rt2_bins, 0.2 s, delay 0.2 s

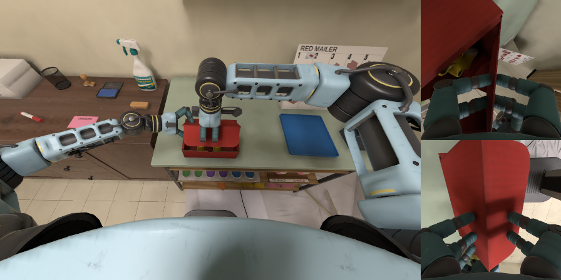R 418 34 160, 8 0 -100, -100 2 -8, 46, tips 19 -31 115, 19 32 115, -19 34 117, -19 -31 115. L 471 87 133, 31 -89 -34, 73 -1 69, 0, tips 19 11 109, 19 -4 109, -19 -9 104, -19 9 104. Base. Head 0 59. Camera 127 39 576, 52 -2 -86, 1 -100 3

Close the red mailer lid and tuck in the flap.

0 128 129 130 128 128 128 97 128 126 129 128 128 128 128 128 129 128 125 129 128 128 128 128 128 128 255 128 128 128 128 128 128 128 128 128 128 128 128 128 128 128 128 128
